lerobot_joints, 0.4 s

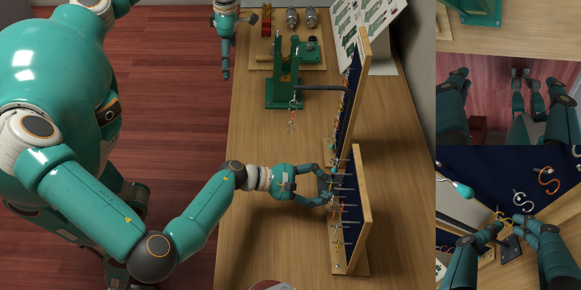R joints 77 51 -73 100 -12 -62 -131, 687 -136 90, 96 6 -27, -13 -75 -64, 14, tips 0 -16 146, 12 15 147, -12 15 147. L joints 103 74 -57 117 -76 100 -21, 434 200 229, 0 0 -100, 0 -100 0, 126, tips 0 75 145, 12 -74 147, -12 -74 147. Torso joints 412. Base. Camera 514 -759 940, -9 66 -74, 100 7 -6
{"right_j1.pos": 76.8, "right_j2.pos": 51.2, "right_j3.pos": -72.7, "right_j4.pos": 100.4, "right_j5.pos": -12.2, "right_j6.pos": -61.6, "right_j7.pos": -131.0, "right_grip.pos": 11, "right_thumb_x.pos": 0.0, "right_thumb_y.pos": -16.4, "right_thumb_z.pos": 145.7, "right_index_x.pos": 11.5, "right_index_y.pos": 14.9, "right_index_z.pos": 146.8, "right_middle_x.pos": -11.5, "right_middle_y.pos": 14.6, "right_middle_z.pos": 146.6, "left_j1.pos": 103.2, "left_j2.pos": 74.1, "left_j3.pos": -57.4, "left_j4.pos": 117.1, "left_j5.pos": -76.2, "left_j6.pos": 99.8, "left_j7.pos": -21.1, "left_grip.pos": 100, "left_thumb_x.pos": 0.0, "left_thumb_y.pos": 75.1, "left_thumb_z.pos": 145.4, "left_index_x.pos": 11.5, "left_index_y.pos": -74.1, "left_index_z.pos": 146.5, "left_middle_x.pos": -11.5, "left_middle_y.pos": -74.1, "left_middle_z.pos": 146.5, "t1.pos": 412.1, "forward.pos": 0.0, "left.pos": 0.0, "turn_left.pos": 0.0}

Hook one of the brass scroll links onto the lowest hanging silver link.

{"right_j1.pos": 76.3, "right_j2.pos": 53.3, "right_j3.pos": -72.6, "right_j4.pos": 106.7, "right_j5.pos": -11.8, "right_j6.pos": -65.9, "right_j7.pos": -132.1, "right_grip.pos": 10, "right_thumb_x.pos": 0.0, "right_thumb_y.pos": -15.4, "right_thumb_z.pos": 145.4, "right_index_x.pos": 11.5, "right_index_y.pos": 13.1, "right_index_z.pos": 146.3, "right_middle_x.pos": -11.5, "right_middle_y.pos": 14.3, "right_middle_z.pos": 146.6, "left_j1.pos": 103.2, "left_j2.pos": 74.1, "left_j3.pos": -57.4, "left_j4.pos": 117.1, "left_j5.pos": -76.2, "left_j6.pos": 99.8, "left_j7.pos": -21.1, "left_grip.pos": 100, "left_thumb_x.pos": 0.0, "left_thumb_y.pos": 75.1, "left_thumb_z.pos": 145.4, "left_index_x.pos": 11.5, "left_index_y.pos": -74.1, "left_index_z.pos": 146.5, "left_middle_x.pos": -11.5, "left_middle_y.pos": -74.1, "left_middle_z.pos": 146.5, "t1.pos": 412.1, "forward.pos": 0.2, "left.pos": -0.1, "turn_left.pos": 0.0}
